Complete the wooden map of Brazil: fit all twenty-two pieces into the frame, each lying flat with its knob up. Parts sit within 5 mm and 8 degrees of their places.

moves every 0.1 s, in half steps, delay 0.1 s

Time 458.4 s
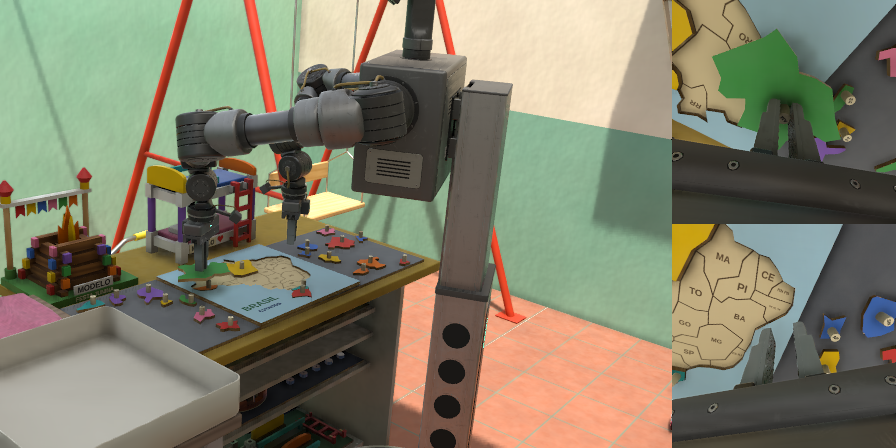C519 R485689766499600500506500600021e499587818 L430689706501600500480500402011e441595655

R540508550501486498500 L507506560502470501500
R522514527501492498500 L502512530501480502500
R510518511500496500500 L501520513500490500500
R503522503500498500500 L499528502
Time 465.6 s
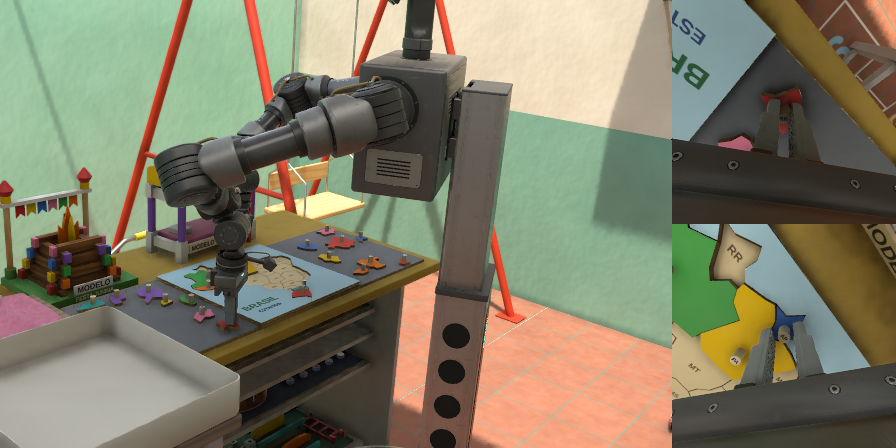C519 R441696747489599496459499591021e478591790 L455699653501600500486500401011e438601601

R500462500 L500448500
R502466501 L500454500
R502474501e497474503 L500466500
R505486495 L500482500
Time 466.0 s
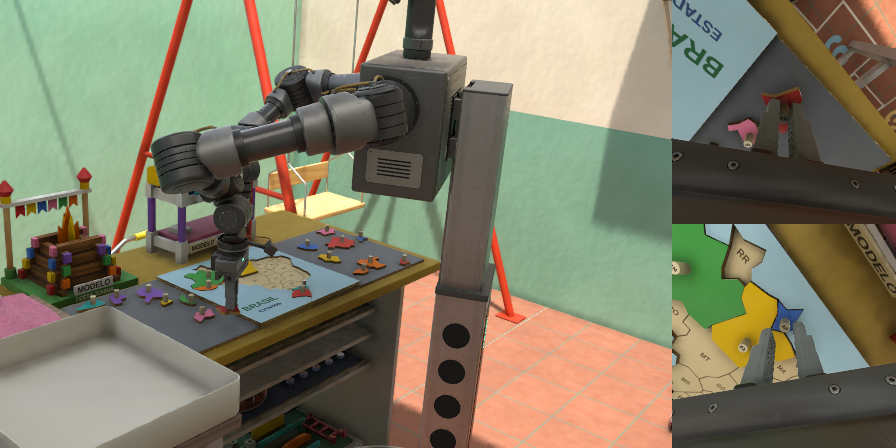C519 R441690747489599496459499591021e478586792 L455690653501600500486500401011e437595600

R511494490
R515500490
R513500489
hold
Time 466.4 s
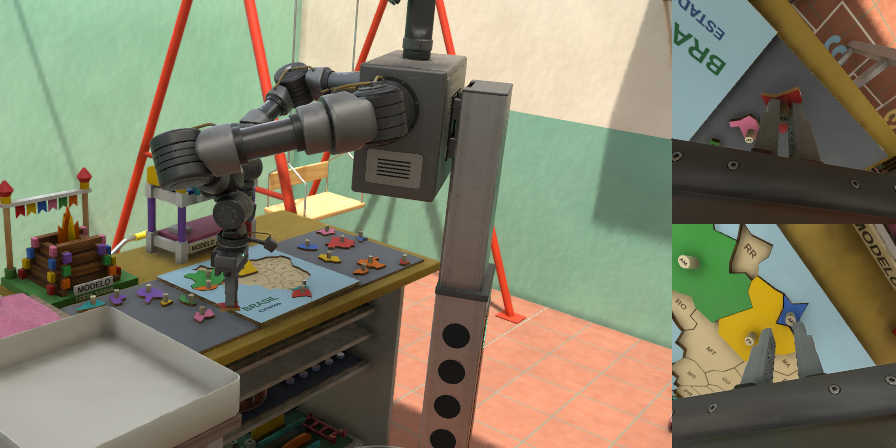C519 R443689746489599496459499591021e477585792 L455689653501600500486500401011e437595600

hold
hold
B500500499
B500500491
B500500477
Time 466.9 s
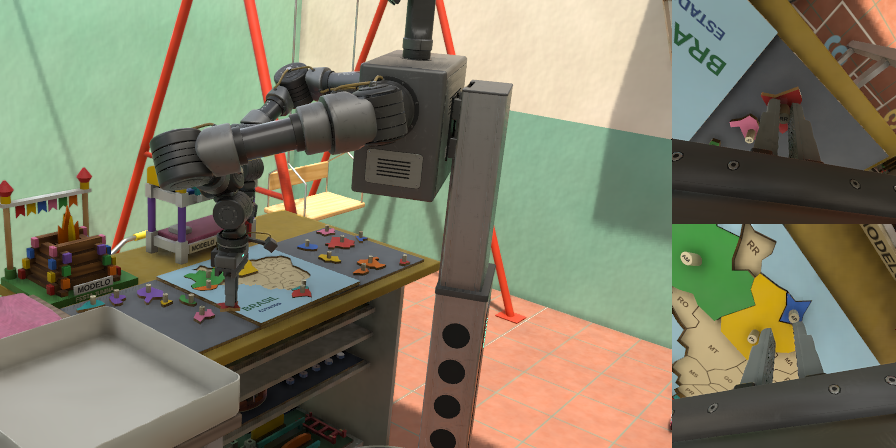C519 R444689746489599496459499591021e478585792 L454689654501600500485500401011e436595602

R503500503 B500500460
L501498504 B500500446
B500500437
R501500502 B499500432
